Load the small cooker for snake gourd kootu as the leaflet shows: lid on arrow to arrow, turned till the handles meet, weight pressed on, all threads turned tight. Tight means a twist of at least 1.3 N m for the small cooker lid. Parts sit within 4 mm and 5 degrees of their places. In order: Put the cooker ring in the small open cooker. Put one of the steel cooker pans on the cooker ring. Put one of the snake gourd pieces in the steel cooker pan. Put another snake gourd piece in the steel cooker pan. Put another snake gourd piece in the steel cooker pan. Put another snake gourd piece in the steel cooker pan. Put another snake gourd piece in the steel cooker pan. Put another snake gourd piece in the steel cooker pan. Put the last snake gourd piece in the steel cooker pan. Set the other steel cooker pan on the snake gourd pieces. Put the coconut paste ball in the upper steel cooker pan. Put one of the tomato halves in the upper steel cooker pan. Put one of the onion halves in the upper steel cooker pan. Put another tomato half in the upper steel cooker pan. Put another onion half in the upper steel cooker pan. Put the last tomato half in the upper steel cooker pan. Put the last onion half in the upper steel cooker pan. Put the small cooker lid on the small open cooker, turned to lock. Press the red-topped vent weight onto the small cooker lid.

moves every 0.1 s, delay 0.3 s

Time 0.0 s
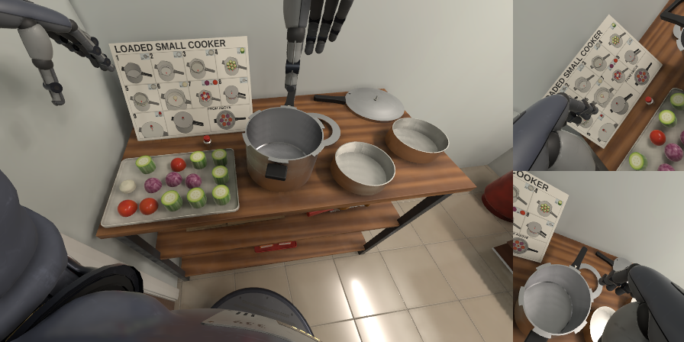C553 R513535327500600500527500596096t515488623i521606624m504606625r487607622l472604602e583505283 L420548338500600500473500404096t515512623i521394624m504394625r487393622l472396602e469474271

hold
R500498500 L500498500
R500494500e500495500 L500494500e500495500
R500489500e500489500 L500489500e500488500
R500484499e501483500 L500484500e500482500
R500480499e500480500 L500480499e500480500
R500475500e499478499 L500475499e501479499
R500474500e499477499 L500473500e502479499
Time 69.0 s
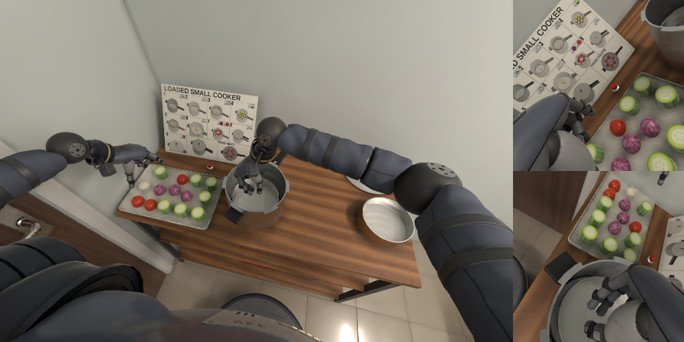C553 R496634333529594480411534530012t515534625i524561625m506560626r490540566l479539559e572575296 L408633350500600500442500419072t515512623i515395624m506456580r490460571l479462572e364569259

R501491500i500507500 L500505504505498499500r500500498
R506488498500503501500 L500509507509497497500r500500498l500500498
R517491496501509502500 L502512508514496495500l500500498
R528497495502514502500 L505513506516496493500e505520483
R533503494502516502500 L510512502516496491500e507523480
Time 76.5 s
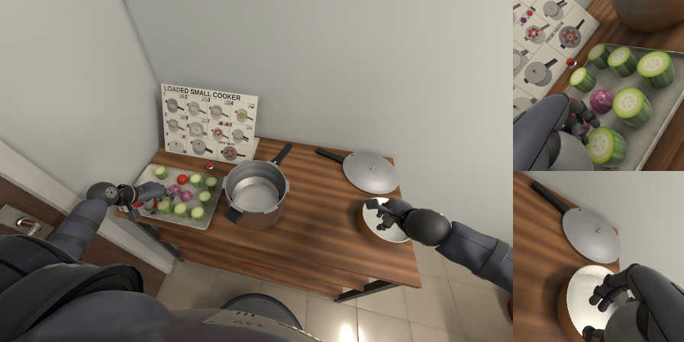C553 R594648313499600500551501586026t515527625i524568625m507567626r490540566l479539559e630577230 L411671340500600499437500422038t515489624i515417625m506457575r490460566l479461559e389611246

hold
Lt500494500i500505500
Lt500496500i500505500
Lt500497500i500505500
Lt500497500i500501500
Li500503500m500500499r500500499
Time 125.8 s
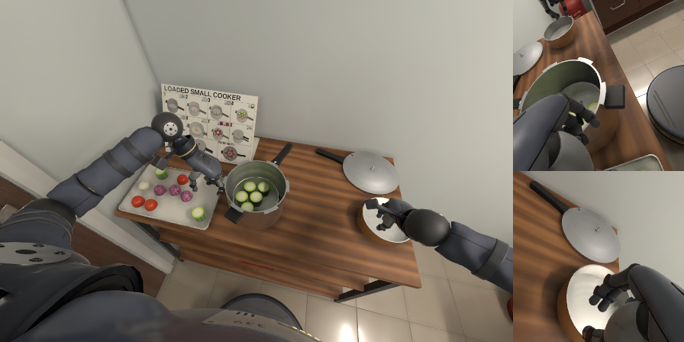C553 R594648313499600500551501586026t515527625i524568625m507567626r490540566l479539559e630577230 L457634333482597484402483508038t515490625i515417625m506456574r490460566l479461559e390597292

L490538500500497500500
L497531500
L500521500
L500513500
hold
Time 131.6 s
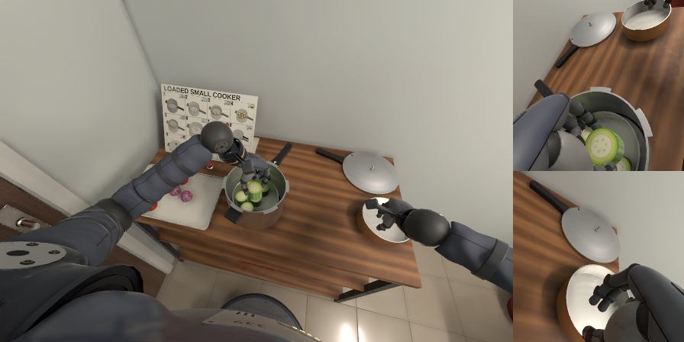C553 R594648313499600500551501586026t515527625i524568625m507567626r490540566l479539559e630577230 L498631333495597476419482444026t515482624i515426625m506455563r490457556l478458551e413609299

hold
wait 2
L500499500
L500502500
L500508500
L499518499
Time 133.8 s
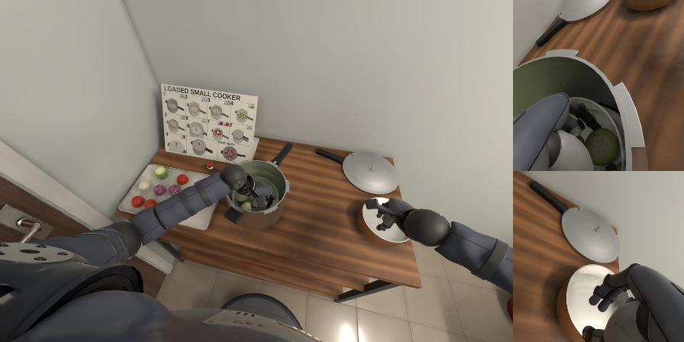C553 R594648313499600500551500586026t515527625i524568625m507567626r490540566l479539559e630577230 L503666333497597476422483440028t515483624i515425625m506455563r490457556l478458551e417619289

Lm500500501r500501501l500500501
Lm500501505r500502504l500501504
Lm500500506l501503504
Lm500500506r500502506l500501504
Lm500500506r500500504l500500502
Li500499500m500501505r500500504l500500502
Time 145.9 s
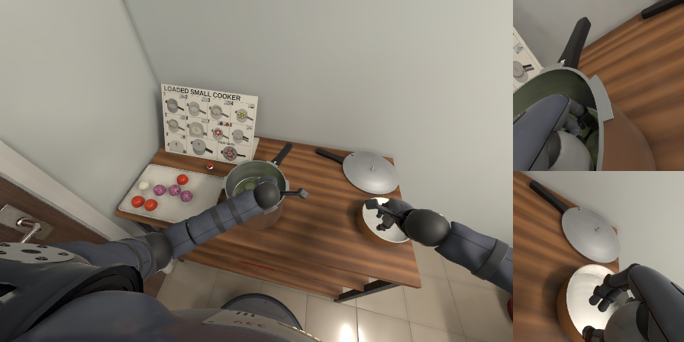C553 R594648313499600500551500586026t515527625i524568625m507567626r490540566l479539559e630577230 L511665345505600500497500400026t515481624i515426626m506455563r489458556l478458551e435625284

Lt500504500i500497500
Lt500503500
Lt500501500i500498500m500501502r500501501l500501501
hold
Lm500501505r500500502l501502503
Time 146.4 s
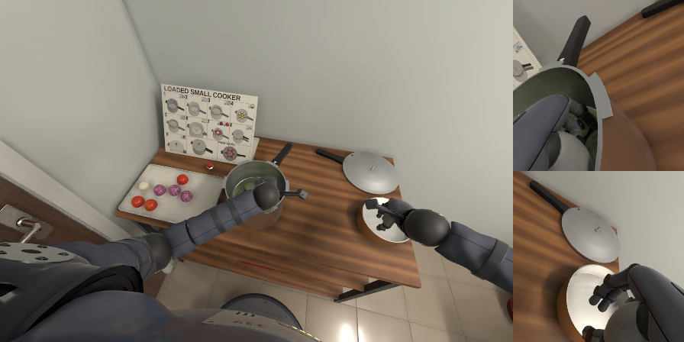C553 R594648313499600500551500586026t515527625i524568625m507567626r490540566l479539559e630577230 L511665345505600500497500400032t515486624i515422626m506455563r489458556l478458551e435625284

Lm500500506r500501506l501501505
Lm500500506r500501504l501501505
Lm500500505
L500499500m500500504r500500502l501501502
L500494500l500500502
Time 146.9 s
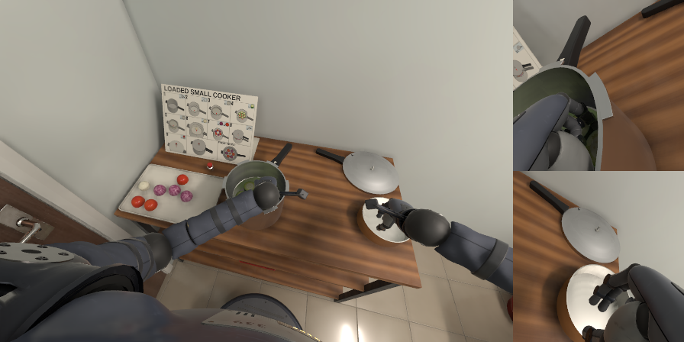C553 R594648313499600500551500586026t515527625i524568625m507567626r490540566l479539559e630577230 L511665345505600500497500400032t515486624i515421626m506456569r490459561l478460555e435625284

L500487500r500500502
L500474500r500500502l500500502
L500462500r500500502
L500454500
L498451500e505492517
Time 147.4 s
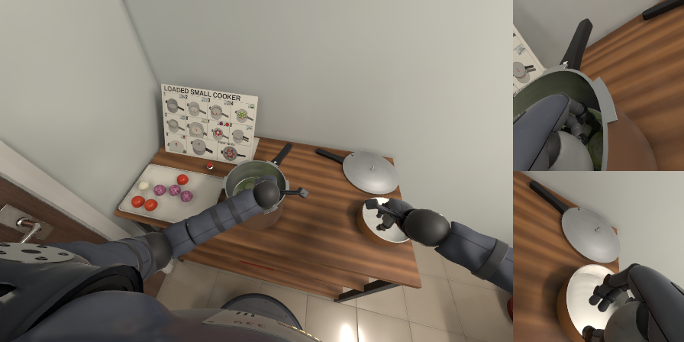C553 R594648313499600500551500586026t515527625i524568625m507567626r490540566l479539559e630577230 L511663345505600500497500400032t515486624i515421626m506456574r490459564l478461558e435625284

L487456502499504501500
L473466504500508502500
L462477506500511502500
L457485506500513503500
L461490505500512502500
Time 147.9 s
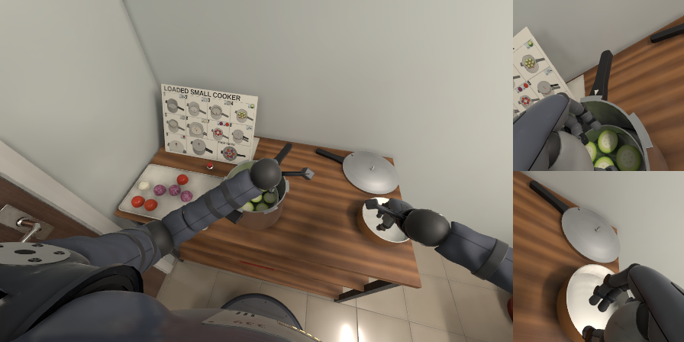C553 R594648313499600500551501586026t515527625i524568625m507567626r490540566l479539559e630577230 L509640345505600500495500400032t515486624i515421626m506456574r490459565l478461560e435622291

L469492504500509502500
L480495503500506501500
L489497502500504501500
L495499501
hold
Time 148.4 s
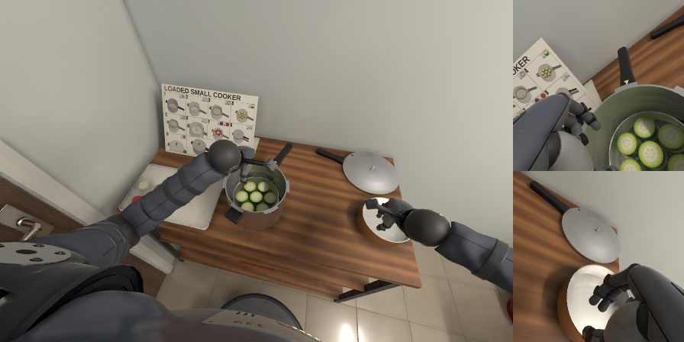C553 R594648313499600500551500586026t515527625i524568625m507567626r490540566l479539559e630577230 L489631348501600500475500403032t515486624i515421626m506456574r490459565l478461560e416616292

hold
hold
R501502499500502500500 L494501500500499500500
R503505497500505500500 L487503500
R504510495500509499500 L475506499500497500500
R505513493500512499500 L464509499500496500500e467490483
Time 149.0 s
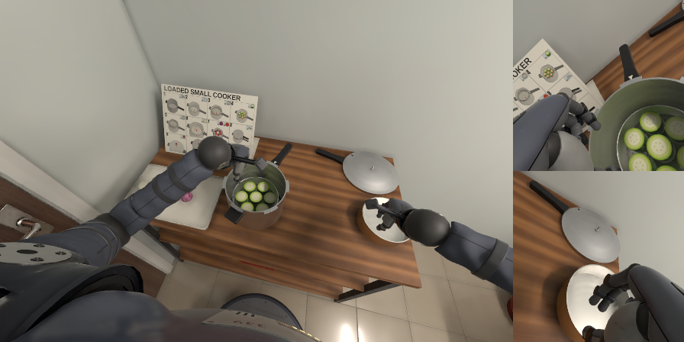C553 R594648313499600500552500586026t515527625i524568625m507567626r490540566l479539559e630577230 L486630348500600500472500404032t515486624i515421626m506456574r490459565l478461560e411614292

R506513493500513500500 L455511499500495500500
R505512494500511500500 L451511499500495500500
R504509495500508499500 L450512499500495500500
R503505497500505499500 L450512499500494500500
R501502499500502500500 L449512500500494500500
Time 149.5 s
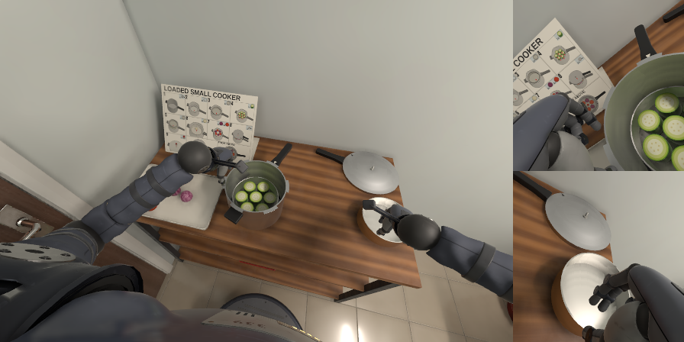C553 R597654310500600500567500574026t515527625i524568625m507567626r490540566l479539559e628581231 L468635348500600500478500402032t515486624i515421626m506456574r490459565l478461560e394608282

L449513500500494500500
L449513499500495500500
L450512499500495500500
L452511499500494500500
L455511499500495501500
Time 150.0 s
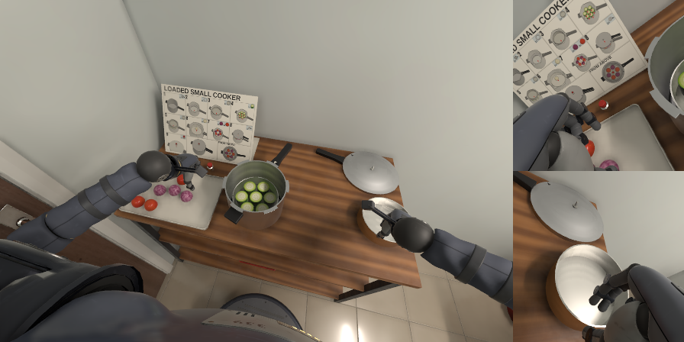C553 R598656309500600500571500570026t515527625i524568625m507567626r490540566l479539559e628582231 L443641348500600500487500401032t515486624i515421626m506456574r490459565l478461560e379598270

L462509500500496501500
L469507500500496500500
L479505500
L488503499
L495501500500499501500
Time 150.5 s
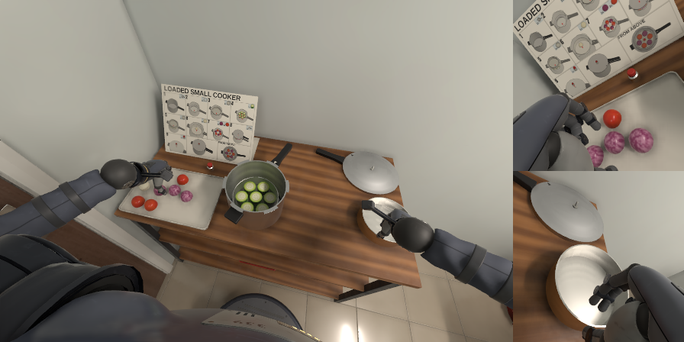C553 R598656309500600500571500570026t515527625i524568625m507567626r490540566l479539559e628582231 L419647348500600500496500400032t515486624i515421626m506456574r490459565l478461560e370585260

L499500500
hold
L500500500
R500501500
R500504500
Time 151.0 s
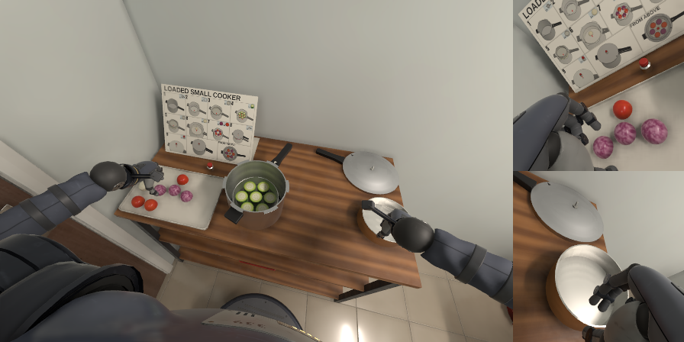C553 R598656309500600500571500570026t515527625i524568625m507567626r490540566l479539559e628582231 L412648348500600500499500400032t515486624i515421626m506456574r490459565l478461560e369583257

R500508500
R501515500e498503504
R501521501500501500500
R500521501
R500519500
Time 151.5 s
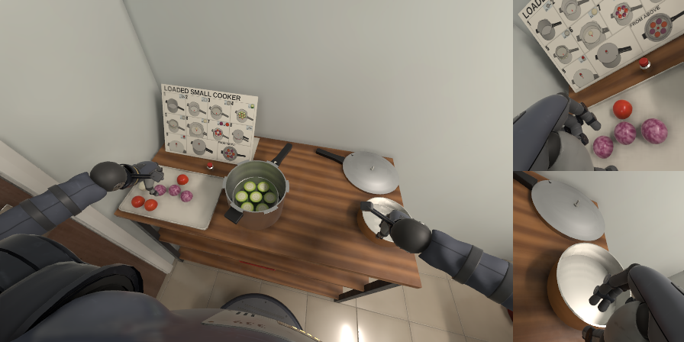C553 R598659309500600500571500570026t515527625i524568625m507567626r490540566l479539559e628583231 L412648348500600500499500400032t515486624i515421626m506456574r490459565l478461560e369583257

R500513500
R500508500
hold
R500501500
Rt500506500i500496500m500495500
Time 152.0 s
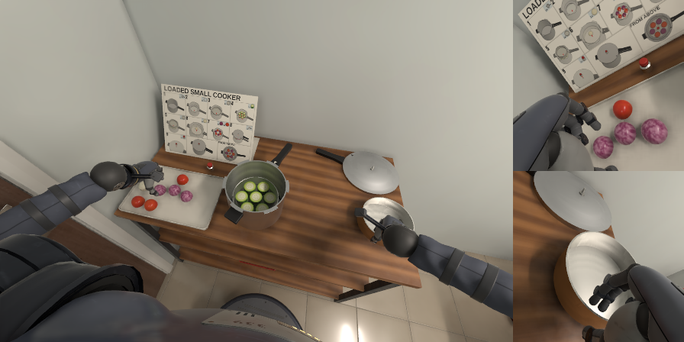C553 R598669310500600500572500570026t515527625i524568625m507567626r490540566l479539559e625587233 L412648348500600500499500400032t515486624i515421626m506456574r490459565l478461560e369583257

Rt500507500i500495500m500494500
Ri500495500m500494500
Rt500506500i500494500m500494500
Rt500505500i500495500m500494500
Rt500506500i500494500m500494500
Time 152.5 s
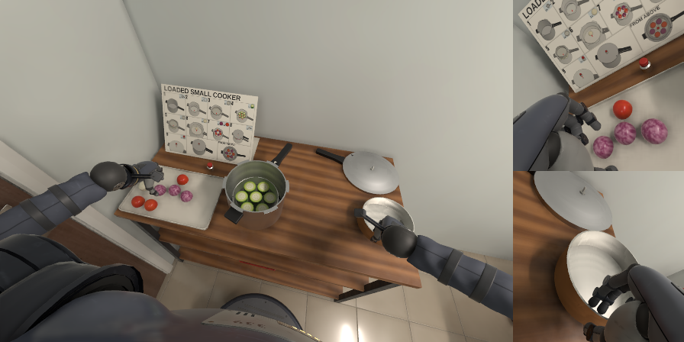C553 R598669310500600500572500570015t515533625i524563626m507562626r490540566l479539559e625587233 L412648348500600500499500400032t515486624i515421626m506456574r490459565l478461560e369583257

Rt500506500i500494500m500494500
Rt500506500i500494500m500494500
Rt500503499i500494499m500499499
Rt502522490i498490495m499489493r500500499l500501499
Rt505541476i495482490m498480487r500500497l500500498
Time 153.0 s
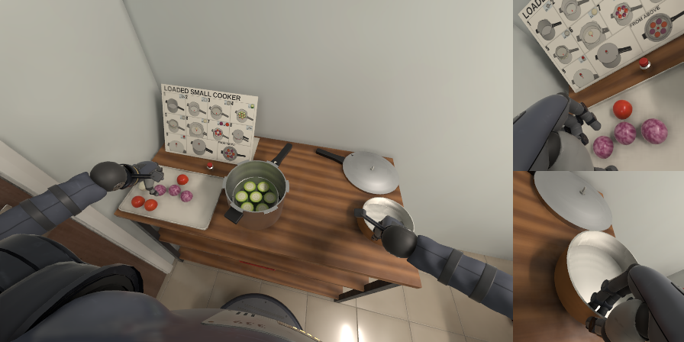C553 R598669310500600500572500570001t515539625i524555626m507555626r490540566l479539559e625587233 L412648348500600500499500400032t515486624i515421626m506456574r490459565l478461560e369583257

Rt509552461i493475485m497474482l501500497
Rt509550462r500500497l501500497
Rt509550462r500500497
Rr500500497l500500498
Rr500500497l500500498
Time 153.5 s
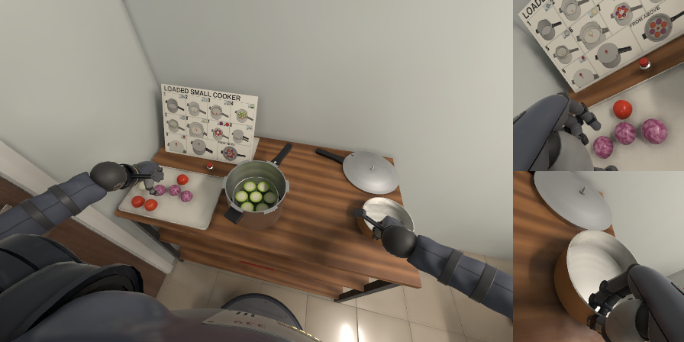C553 R598669309500600500572500569000t515542624i524553625m506553625r490540563l479539557e625587233 L412648348500600500499500400032t515486624i515421626m506456574r490459565l478461560e369584257

R500497499501500499500
R500494499503500498500r500501497l500501498
R499489499505500495500
R498484498507500493500
R497481498509500491500i494474485r499501499l500501498
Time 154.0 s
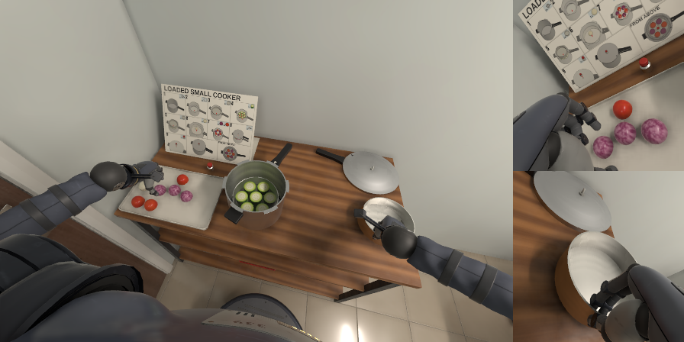C553 R598668309501600501572498570000t515543624i524553625m506553625r490540559l479539554e625587233 L412648348500600500499500400032t515486624i515421626m506456574r490459565l478461560e369583257

R498480498509500491500
R499483499508500492500t509548464m497473481r500501499
R500487499506500493500t509547465i494472484m497472480r500501499l500501499
R499491499504500495500
R499494499503500497500
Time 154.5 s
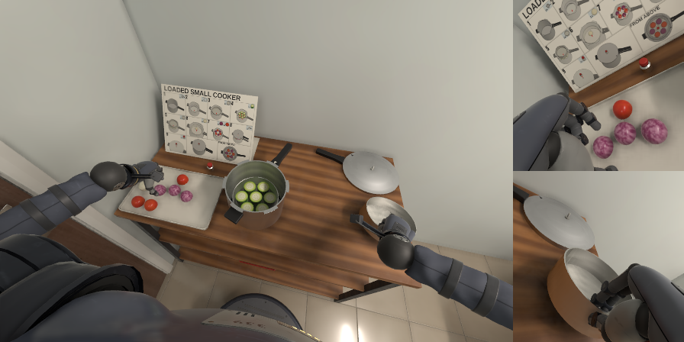C553 R598659309515598515570479568000t515544623i523555625m506554626r490541557l478541551e626587231 L412648348500600500499500400032t515486624i515421626m506456574r490459565l478461560e369584257

hold
R500499500
hold
hold
R500493500
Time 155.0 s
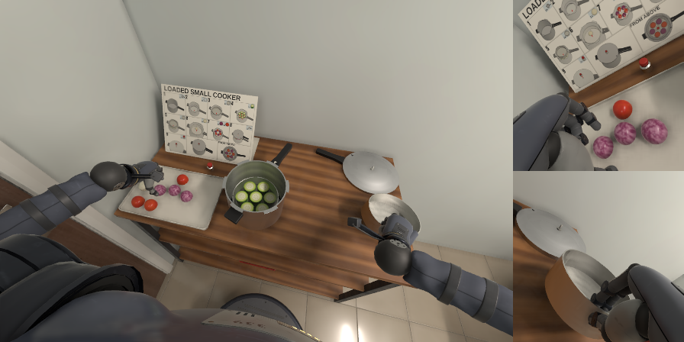C553 R598656309521596520569471567000t515544623i523555626m507554626r490542556l478542551e625588230 L412648348500600500499500400032t515486624i515421626m506456574r490459565l478461560e369583257

R500484500e504492501
R499470500e507486501 Le499497501
R495459500500498499500
R485453502500495500500
R474454504500492500500
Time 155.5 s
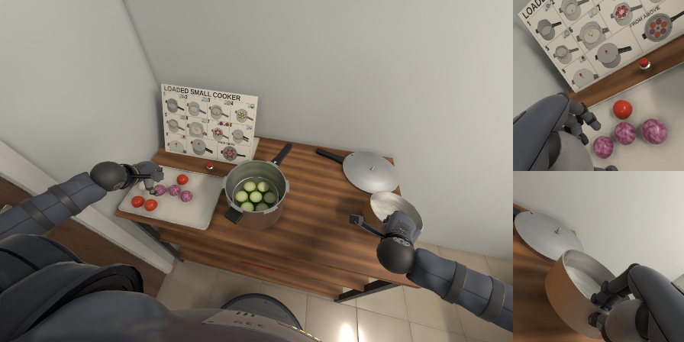C553 R597649309521596520569471567000t515544623i524555626m507554626r490542556l478542551e627585230 L412648348500600500499500400032t515486624i515421626m506456574r490459565l478461560e369583257

R462462507500489500500t509546466i493471483m497471479r500501500
R454472509500486500500e493504525
R450479510500484500500e490506530
R449481510500483500500
R448481509499483500500
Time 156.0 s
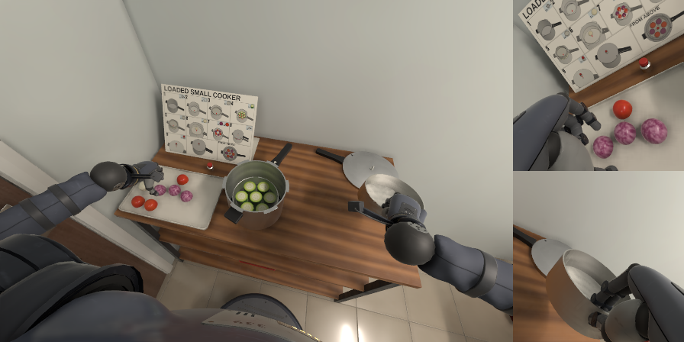C553 R582628312517596523557472577000t515544623i524555625m506554626r490543556l478542551e627582237 L412648348500600500499500400032t515486624i515421626m506456574r490459565l478461560e369583257

R448481509499484500500
R448481509500484500500e480505537
R449481510500484500500e479501538
R449482510500483501500e477499536
R449482509499483501500e475499535
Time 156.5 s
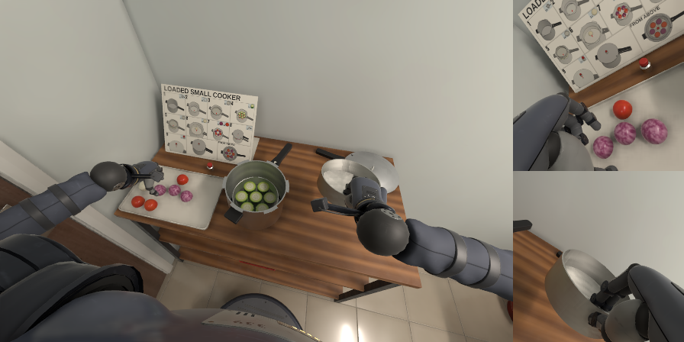C553 R556619317510596525533473590000t515544623i524555625m506554626r490543556l478542551e620586251 L412648348500600500499500400032t515486624i515421626m506456574r490459565l478461560e369583257

R449481509499484500500e471497536
R448481509500484500500e470495534
R448481510500483500500t509546467m497470478e470493531
R449484510500484501500e470493528
R452497509500485501500e473498521
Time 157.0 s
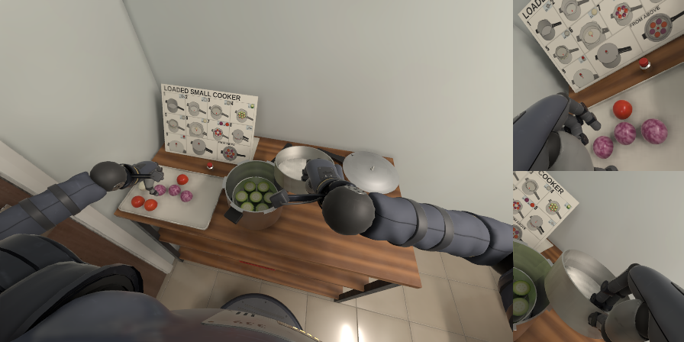C553 R528609322502597525504475597000t515544623i524555625m506554626r490543556l478542551e607586271 L412648348500600500499500400032t515486624i515421626m506456574r490459565l478461560e368583257

R459512507500487500500e479506512
R475524504500491500500e488511502
R490529501e498514494
R499524500501499501500e502512492
R501515499e502508494
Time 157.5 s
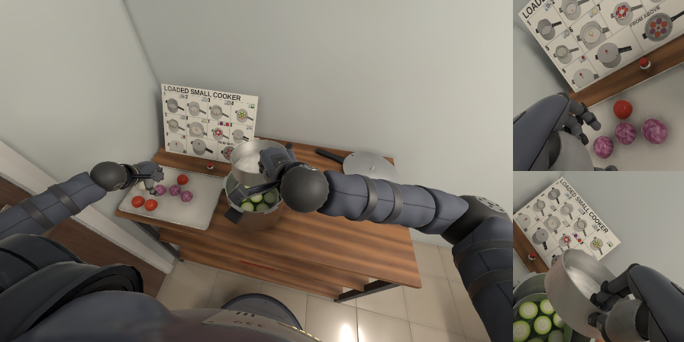C553 R503608327496597523478476595000t515544623i524554625m506554626r490543556l478542551e591584285 L413648348500600500499500400032t515486624i515421626m506456574r490459565l478461560e369583257

R501506499
R500502499
hold
hold
R501505500501500501500
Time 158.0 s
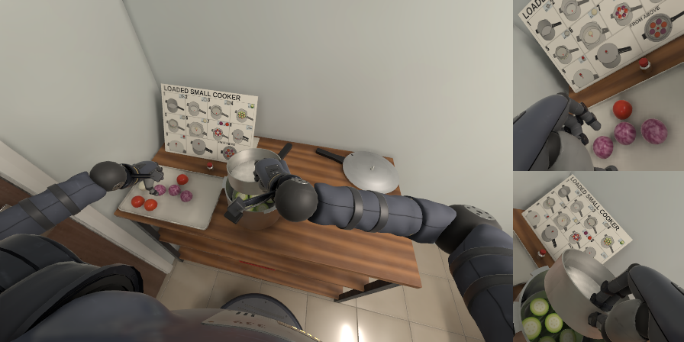C553 R502617327495597524476476594000t515544623i524554625m506554626r490543556l478542551e590589283 L412648348500600500499500400032t515486624i515421626m506456574r490459565l478461560e368583257

R501513500
R501525499502500501500t510545468m497470477
R500535498503500501500e502517486
R500539498503500501500e501517486
R500537499e500515487
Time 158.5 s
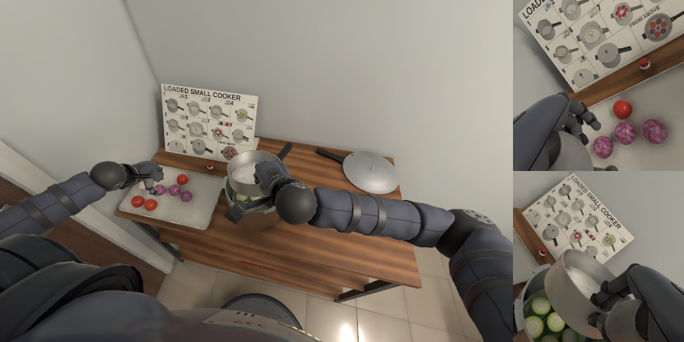C553 R502623327494597525476475594000t515544623i524554625m506554626r490543556l478542551e591592280 L412648348500600500499500400032t515486624i515421626m506456574r490459565l478461560e369583257

R500531499e499513489
R500523499e499509492
R501515499
R501509500
R500505500
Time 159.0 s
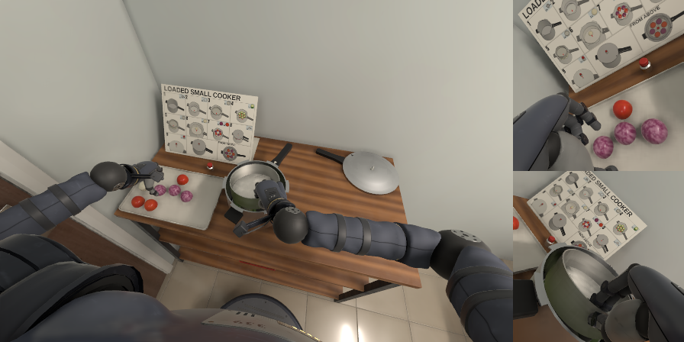C553 R502641327493596527476473593000t515544623i524554625m506554626r490543556l478542551e591599275 L412648348500600500499500400032t515486624i515421626m506456574r490459565l478461560e369583257

hold
hold
hold
R500499500499500500500t508540475i494474486m497473480r500501499
R500499500496500499500t506533481i495478488m498476483
R500501501492500498500t505527487i496481491m498479486r499501498l500501499
